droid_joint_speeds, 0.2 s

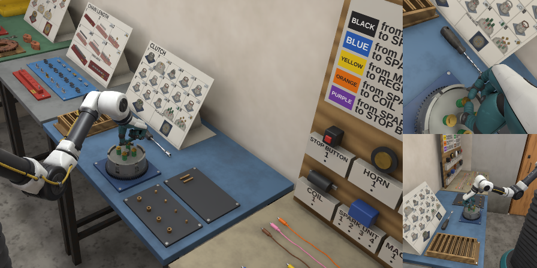R joints 31 9 83 1 -85 17, 571 -318 957, -10 6 -99, 94 -32 -11, 0, tips 17 35 107, 19 55 108, 7 45 62, -10 43 56, -22 41 51. Torso joints 432. Base. Camera -544 -845 1852, 80 20 -57, 28 -96 7

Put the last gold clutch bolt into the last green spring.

[0.18, -0.36, -0.43, -1.21, -0.28, 1.82, 1.00, 0.000, 0.000, 0.000, 0.000, 0.000, 0.000, 0.000, 0.000, 0.000, 0.000, 0.000, 0.000, 0.000, 0.000, 0.000, 0.000, 0.000, 0.000, 0.00]
